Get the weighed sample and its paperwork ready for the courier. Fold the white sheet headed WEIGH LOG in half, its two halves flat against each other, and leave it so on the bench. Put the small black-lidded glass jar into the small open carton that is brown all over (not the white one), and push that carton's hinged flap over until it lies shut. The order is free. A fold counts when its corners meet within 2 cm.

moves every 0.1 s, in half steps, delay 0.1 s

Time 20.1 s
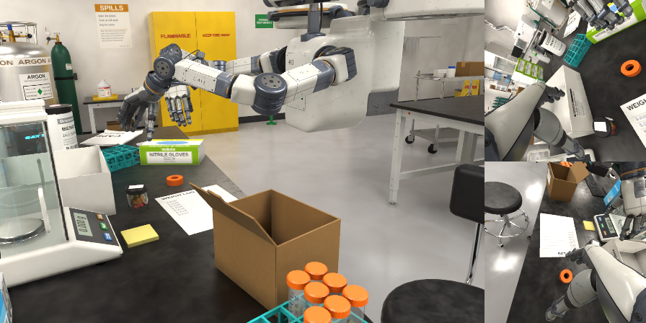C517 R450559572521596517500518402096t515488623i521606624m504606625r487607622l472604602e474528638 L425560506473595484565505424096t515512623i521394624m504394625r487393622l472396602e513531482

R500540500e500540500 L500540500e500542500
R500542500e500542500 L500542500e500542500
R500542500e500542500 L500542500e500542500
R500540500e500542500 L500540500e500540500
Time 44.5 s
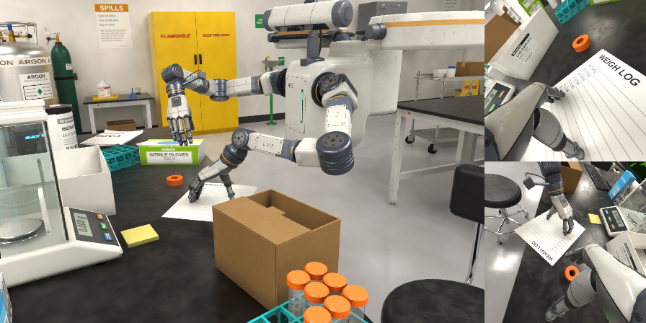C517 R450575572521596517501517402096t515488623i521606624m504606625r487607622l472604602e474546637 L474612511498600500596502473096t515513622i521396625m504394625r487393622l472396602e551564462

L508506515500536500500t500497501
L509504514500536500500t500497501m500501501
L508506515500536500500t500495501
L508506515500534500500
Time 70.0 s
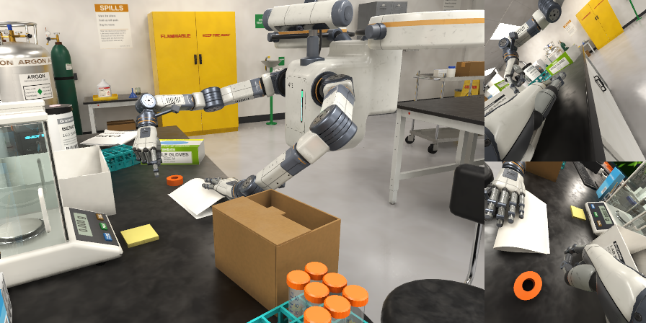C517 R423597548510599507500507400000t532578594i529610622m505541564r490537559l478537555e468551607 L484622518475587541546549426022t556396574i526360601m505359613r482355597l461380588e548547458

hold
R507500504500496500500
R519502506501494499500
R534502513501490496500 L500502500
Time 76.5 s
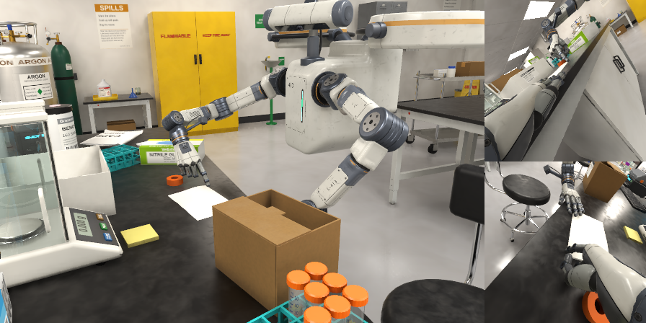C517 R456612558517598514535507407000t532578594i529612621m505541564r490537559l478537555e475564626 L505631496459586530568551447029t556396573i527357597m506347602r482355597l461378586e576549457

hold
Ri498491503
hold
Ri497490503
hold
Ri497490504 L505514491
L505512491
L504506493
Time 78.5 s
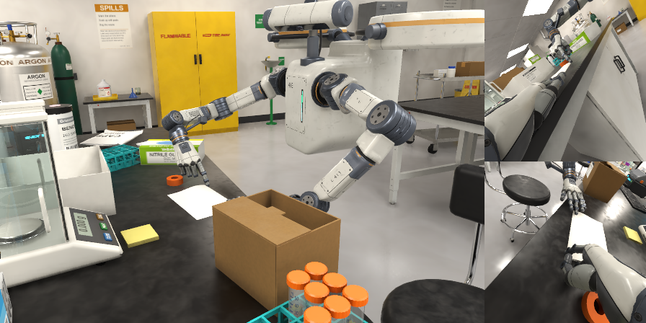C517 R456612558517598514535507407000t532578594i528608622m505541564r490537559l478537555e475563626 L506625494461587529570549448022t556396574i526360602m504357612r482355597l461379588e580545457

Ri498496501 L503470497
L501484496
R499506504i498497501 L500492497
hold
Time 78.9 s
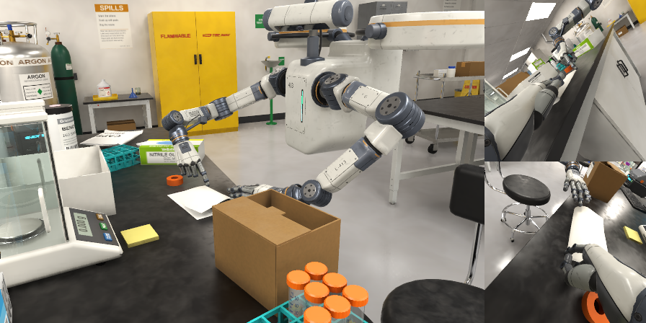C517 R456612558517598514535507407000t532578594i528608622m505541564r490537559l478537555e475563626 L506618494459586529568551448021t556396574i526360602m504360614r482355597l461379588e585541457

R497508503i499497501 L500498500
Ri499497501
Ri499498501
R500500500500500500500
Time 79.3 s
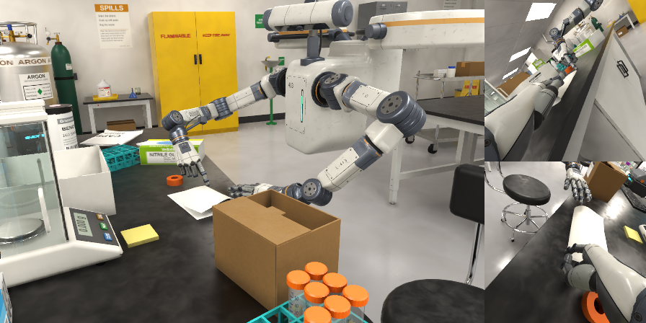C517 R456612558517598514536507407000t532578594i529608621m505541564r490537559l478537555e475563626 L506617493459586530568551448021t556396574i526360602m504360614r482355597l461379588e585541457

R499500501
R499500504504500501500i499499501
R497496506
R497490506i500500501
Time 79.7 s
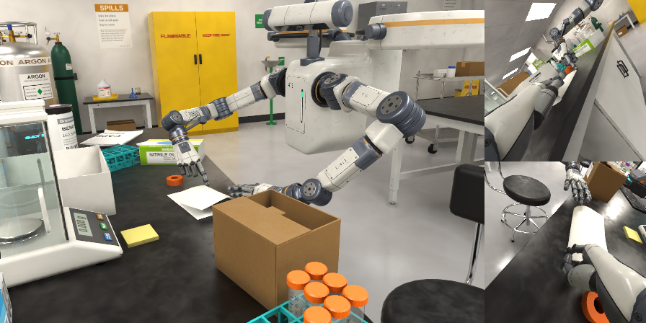C517 R456612559517597515536508407000t532578594i528608622m505541564r490537559l478537555e474563626 L506617493459586530568551448021t556396574i526360602m504360614r482355597l461379588e585541457

R497484506501502501500
R497480503i501502499
R497482503i501502498
R497482503
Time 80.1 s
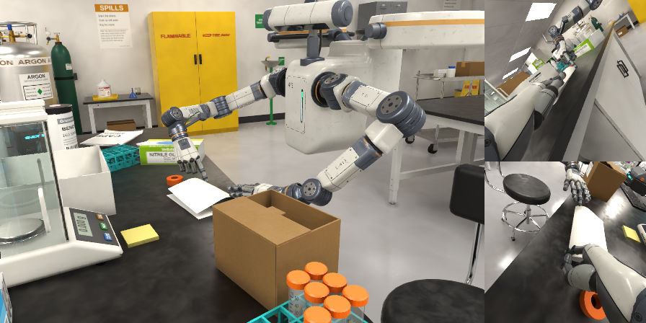C517 R455608560516597515535509407000t532578594i528609622m505541564r490537559l478537555e474562627 L506617493459586530568551448021t556396574i526360602m504360614r482355597l461379588e585541457

R493480505
R488478508499500501500
R478480509497504503500
R464484513499508504500
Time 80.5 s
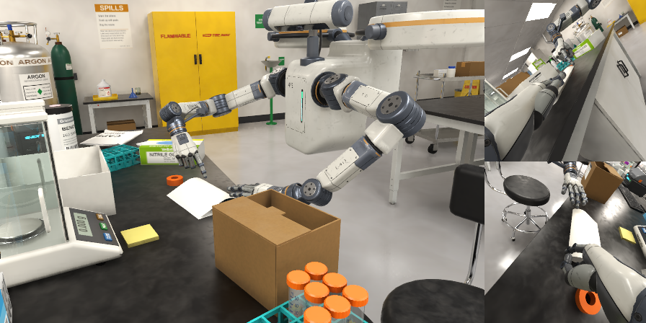C517 R454604561516598515535509407000t532578594i529610621m505541564r490537559l478537555e474560628 L506617493459586530568551448021t556396574i526360602m504360614r482355597l461379588e585541457

R454484515497508506500
R447484516496510507500
R448484518496510507500
R453486516497508506500
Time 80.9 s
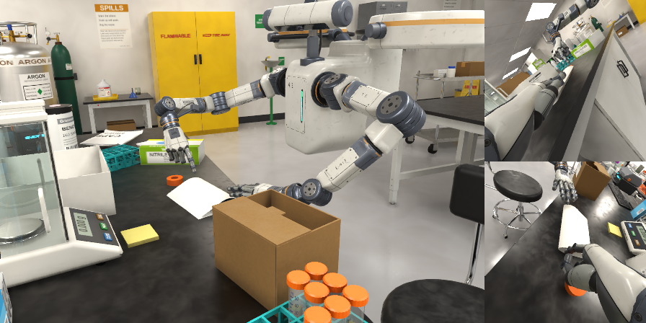C517 R444601564513598512528508404000t532578594i529610621m505541564r490537559l478537555e473558628 L506617493459586530568551448021t556396574i526360602m504360614r482355597l461379588e585541457

R461488513497506506500
R468490508497506506500
R478492507499506504500
R486496503
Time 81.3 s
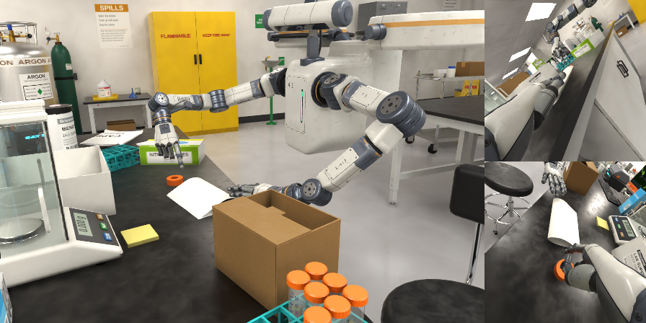C517 R435598567510599509523506403000t532578594i529610621m505541564r490537559l478537555e472556627 L506617493459586530568551448021t556396574i526360602m504360614r482355597l461379588e585541457

R493500502
hold
R500500500
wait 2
R504500498
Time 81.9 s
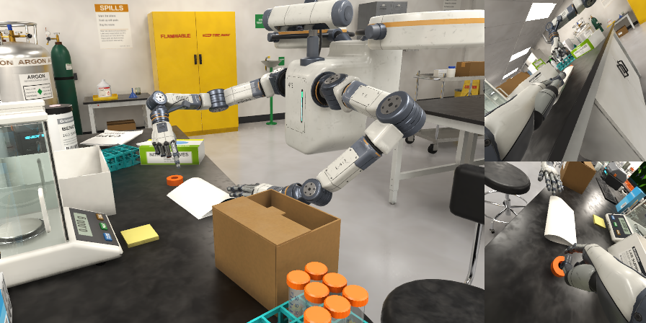C517 R433597567509599509521507403000t532578594i529610621m505541564r490537559l478537555e472555626 L506617493459586530569551448021t556396574i526360602m504360614r482355597l461379588e585541457

R511502494
R521502486500498500500
R533504479500496497500
R548506471500496497500
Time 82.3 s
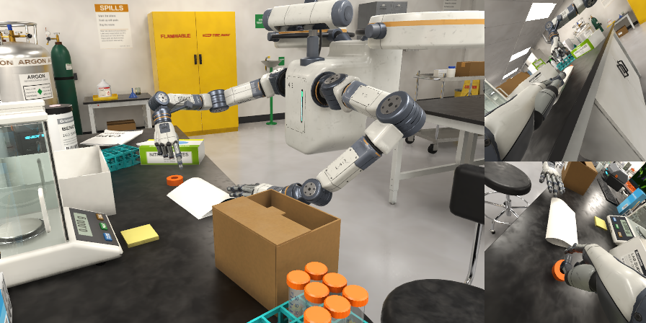C517 R437597565509599509522507403000t532578594i529610621m505541564r490537559l478537555e472556627 L506617493459586530569551448021t556396574i526360602m504360614r482355597l461379588e585541457

R562506462500494497500e506508508
R564512461500494497500
R558518464498494496500
R541528473
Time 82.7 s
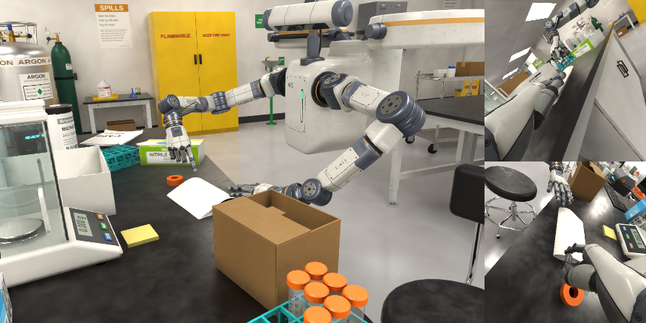C517 R449600557510599509526506404000t532578594i529610621m505541564r490537559l478537555e473558628 L506617493459586530568551448021t556396574i526360602m504360614r482355597l461379588e585541457

R523534483
R510534493
R503532497500498500500
R501528499
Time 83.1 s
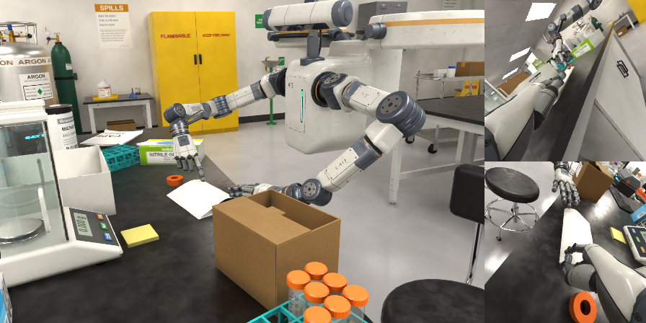C517 R454607554511599509528506404000t532578594i529610621m505541564r490537559l478537555e475562627 L506617493459586530568551448021t556396574i526360602m504360614r482355597l461379588e585541457

R501522499
R500512500
hold
R500502500
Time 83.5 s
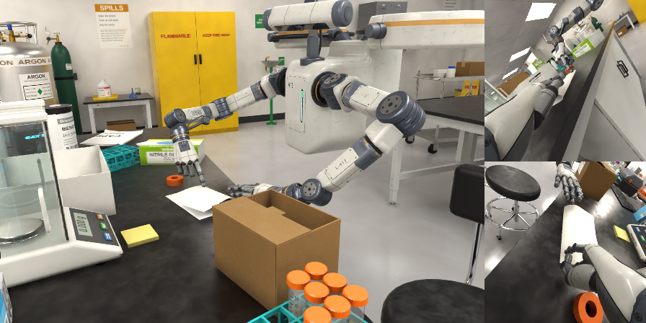C517 R454611554511599509528506404000t532578594i529610621m505541564r490537559l478537555e475564627 L506617493459586530569551448021t556396574i526360602m504360614r482355597l461379588e585541457

hold
hold
R500504500
R500508500
R503512500
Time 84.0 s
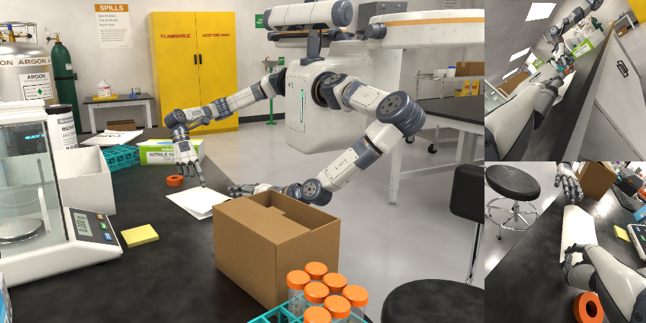C517 R454611554511599509528506404000t532578594i529610621m505541564r490537559l478537555e475564627 L506617493459586530568551448021t556396574i526360602m504360614r482355597l461379588e585541457

R503514500
R503516500i500499501
R501516501
hold
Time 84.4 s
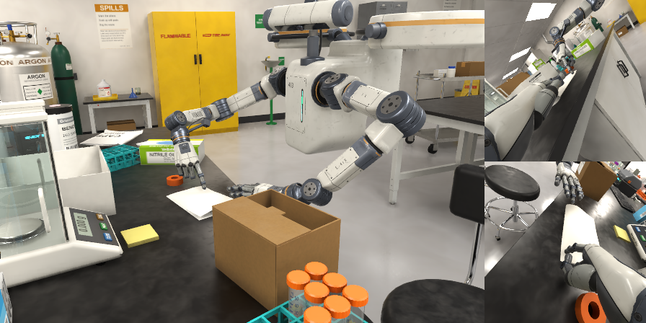C517 R454612553512599507528504404000t532578594i530612620m505541564r490537559l478537555e476565627 L506617493459586530568551448021t556396574i526360602m504360614r482355597l461379588e585541457

R502516504i498496502
hold
R503516503i498495502
hold
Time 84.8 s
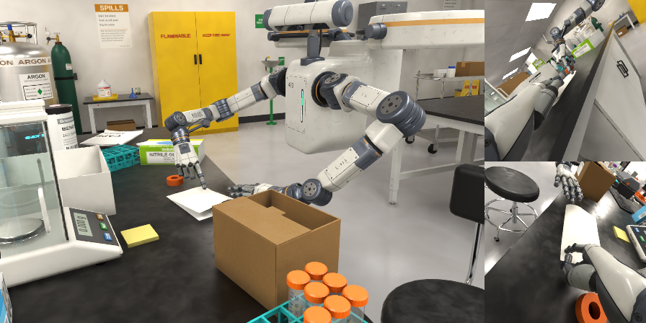C517 R454613553512599506528503404000t532578594i530612620m505541564r490537559l478537555e476565627 L506617493459586530568551448021t556396574i526360602m504360614r482355597l461379588e585541457

R503516503507500501500i497494502
hold
hold
R502518504i497494503
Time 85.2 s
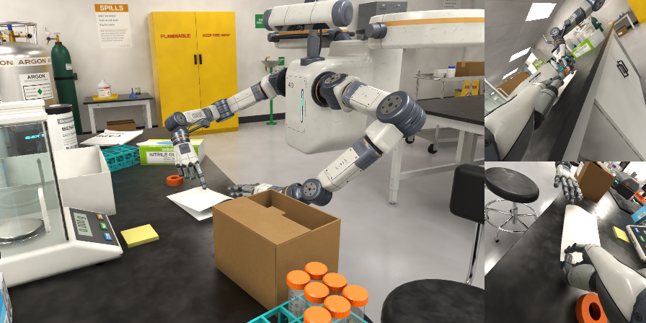C517 R454613553512599506528502404000t532578594i530611620m505541564r490537559l478537555e476565627 L506617493459586530568551448021t556396574i526360602m504360614r482355597l461379588e585541457

hold
Ri497493503
R502518504
Ri496493502
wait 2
R500512506
R499508507
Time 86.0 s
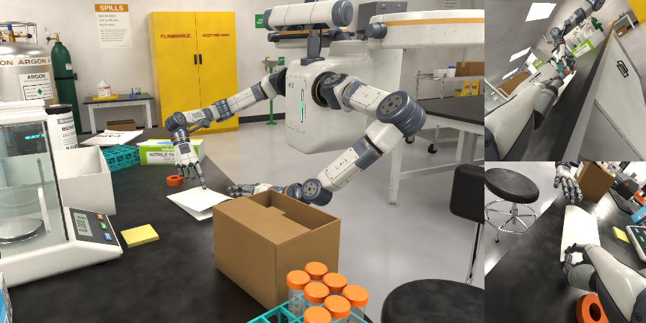C517 R455613553513599505528502404000t532578594i529611621m505541564r490537559l478537555e476565627 L506617493459586530568551448021t556396574i526360602m504360614r482355597l461379588e585541457

R499502507i497493503
R498494509i497492503
R496488507
R496484504i500496501
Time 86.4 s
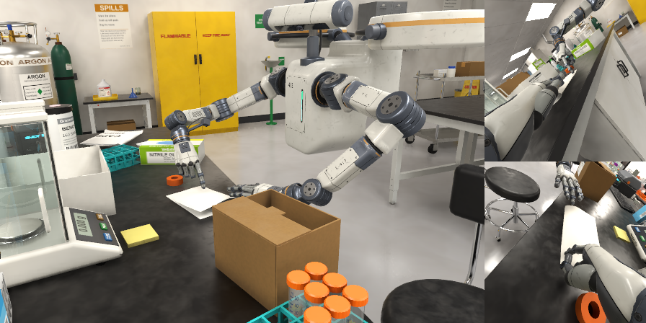C517 R454611554512599508528504404000t532578594i526605623m505541564r490537559l478537555e476565627 L506617493459586530569551448021t556396574i526360602m504360614r482355597l461379588e585541457

R499480501i502503499
R497480503i503506498
R492478506
R485478511i501503499
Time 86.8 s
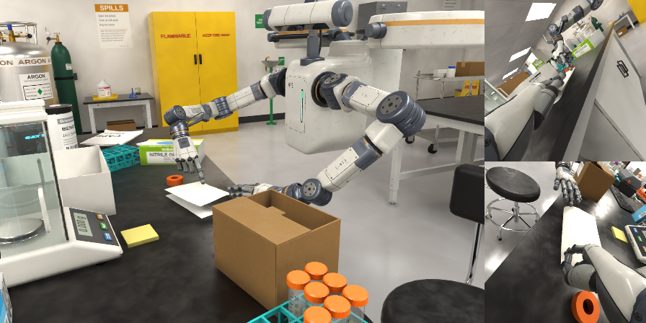C517 R454607555512599509528505404000t532578594i528608622m505541564r490537559l478537555e475563627 L506617493459586530568551448021t556396574i526360602m504360614r482355597l461379588e585541457

R475480518501502501500
R463484526501504501500
R452484532500504503500
R446482535502504504500
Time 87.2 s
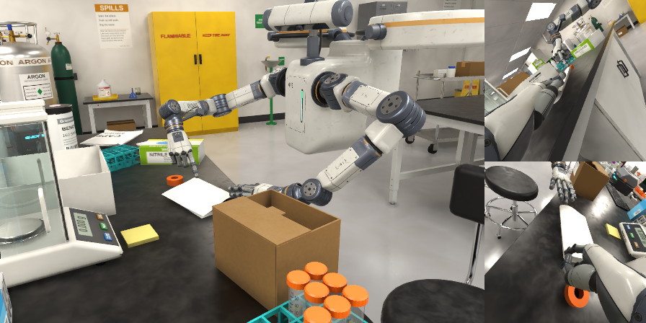C517 R447603559511599509526506404000t532578594i529609622m505541564r490537559l478537555e474560628 L506617493459586530568551448021t556396574i526360602m504360614r482355597l461379588e585541457

R443482535503504503500
R445482533503504503500
R449484532
R459486527501502501500
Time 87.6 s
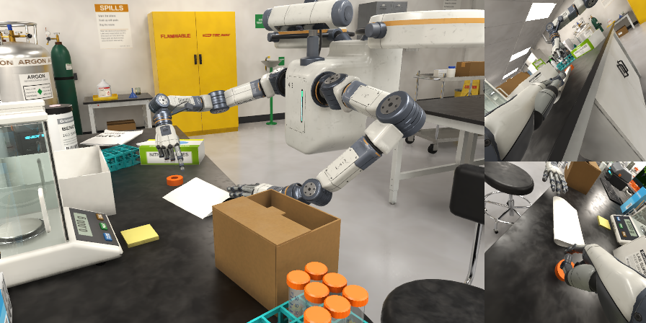C517 R435599567509599510523508403000t532578594i529610622m505541564r490537559l478537555e472557627 L506617493459586530569551448021t556396574i526360602m504360614r482355597l461379588e585541457

R467488521500502503500
R474492517
R482494511501502501500
R489496506
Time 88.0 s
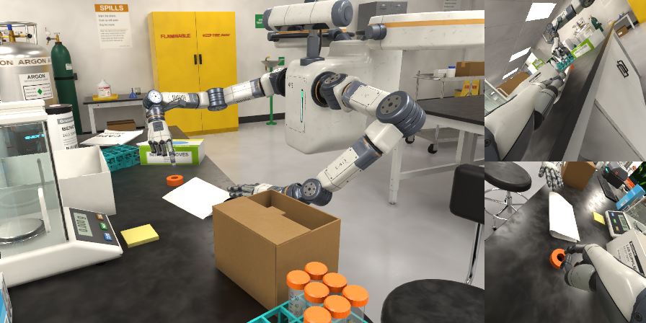C517 R428597572508599510522508403000t532578594i529610622m505541564r490537559l478537555e470553624 L506617493459586530568551448021t556396574i526360602m504360614r482355597l461379588e585541457

hold
R499500501
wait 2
Li501496495m500489491l499498497
hold
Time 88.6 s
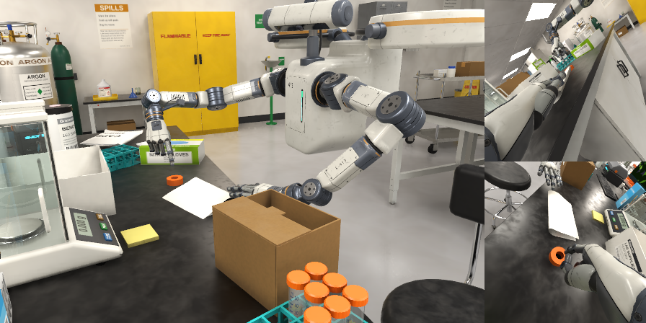C517 R427596572508599511521509403000t532578594i529610622m505541564r490537559l478537555e470553624 L506617493459586530568551448021t556396574i526360601m504360613r482355597l461379588e585541457

Lm500491492
Li500501500m500495495
hold
hold
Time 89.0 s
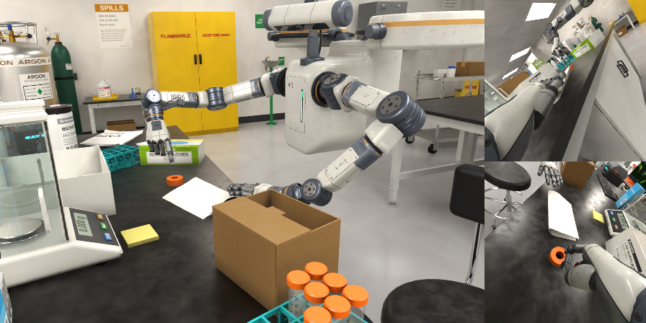C517 R427596572508599511521509403000t532578594i529610622m505541564r490537559l478537555e470553624 L506617493459586530568551448027t556396574i526361602m504347603r482355597l460377585e585541457

Li500495494
hold
hold
L496500504500502500500
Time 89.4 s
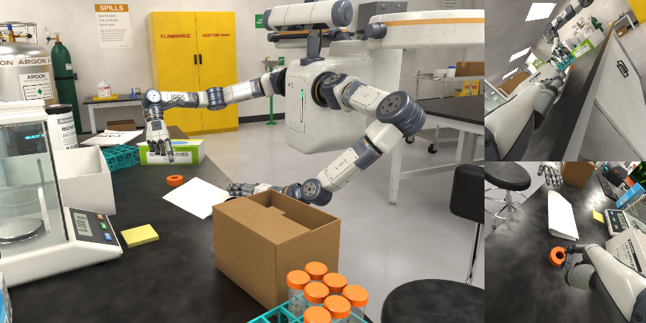C517 R427596572508599511521509403000t532578594i529610622m505541564r490537559l478537555e470553624 L506617493459586530568551448028t556396574i526360601m504346602r482355597l460377585e585541457

L490500507
L482500513500504500500i501497496
L475498521500506500500i500501500
L466498531500508500500i501497496
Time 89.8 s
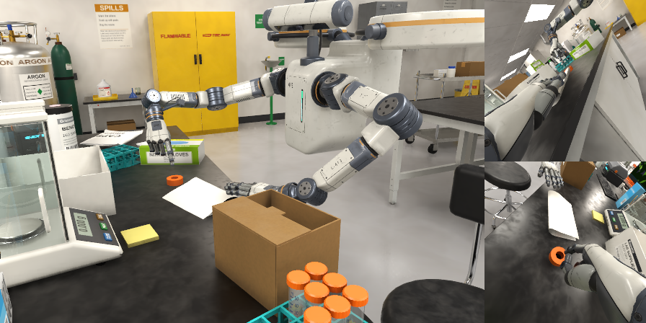C517 R427596572508599511521509403000t532578594i529610622m505541564r490537559l478537555e470553624 L503617496460586531567551446028t556396574i526360601m504346602r482355597l460377585e582543457

L456498539501510499500
L447498546500512497500
L441496552499514499500
L441496552500514500500i500501500
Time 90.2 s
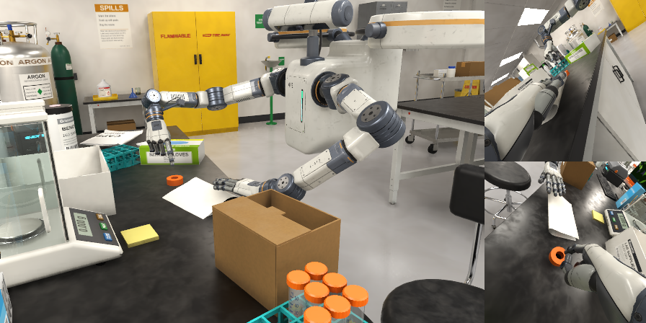C517 R427596572508599511521509403000t532578594i529610622m505541564r490537559l478537555e470553624 L493617505463587534563550441028t556396574i527359601m504346602r482355597l460377585e574546456

L444498549500512500500i500497496
L454504544500508500500
L465512535500506500500
L477518528
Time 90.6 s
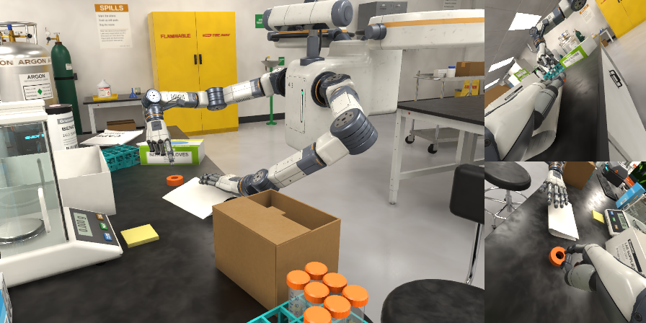C517 R427596572508599511521509403000t532578594i529610622m505541564r490537559l478537555e470553624 L482618515467587537558550436028t556396574i526359601m504346602r482355597l460377585e559550456

L485522522
L494522516500500500500i500501500
L500520511i500497496
L505516507500502500500
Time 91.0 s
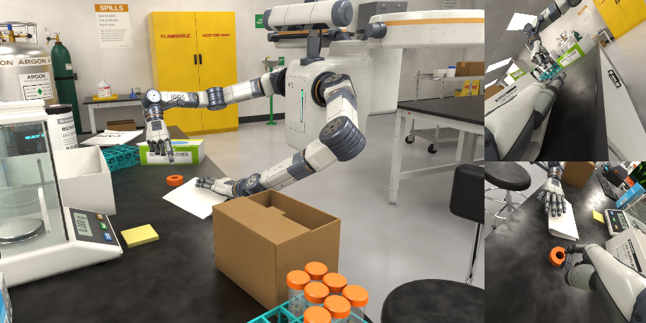C517 R427596572508599511521509403000t532578594i529610622m505541564r490537559l478537555e470553624 L479623520467587537558550435027t556396574i526361602m504346602r482355597l460377585e554555459

L509514505500504500500
L509514505
L509514505499502499500i500501500
L507512504499502499500i501497496
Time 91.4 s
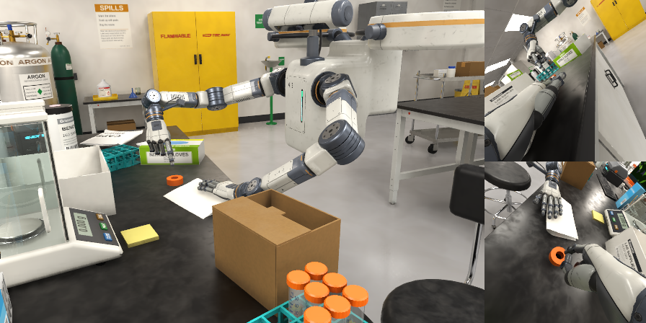C517 R427596572508599511521509403000t532578594i529610622m505541564r490537559l478537555e470553624 L481625521468587538556549434028t556396574i526359600m504346602r482355597l460377585e554556459

L507512504
L507510504500502500500
L506508503i500497496
L503506503500502500500
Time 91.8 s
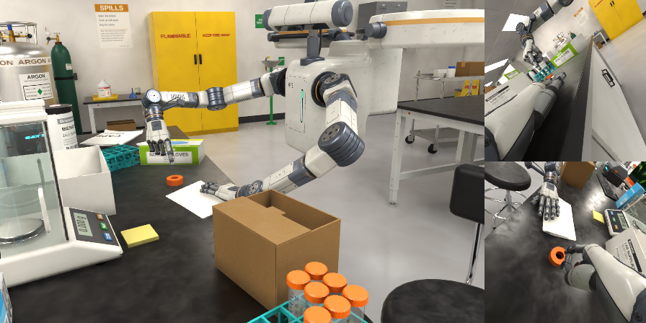C517 R427596572508599511521509403000t532578594i529610622m505541564r490537559l478537555e470553624 L482628521469587538556549433028t556396574i527359600m504346602r482355597l460377585e554558459

Li500501500
Li500497496
hold
hold
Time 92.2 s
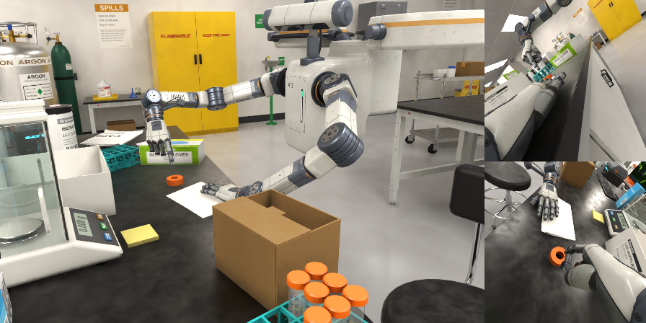C517 R427596572508599511521509403000t532578594i529610622m505541564r490537559l478537555e470553624 L483628522469587538555549432028t556396574i526360601m504346602r482355597l460377585e553558460

hold
hold
L499496499i500501500
L500490497i501497496
L501486499
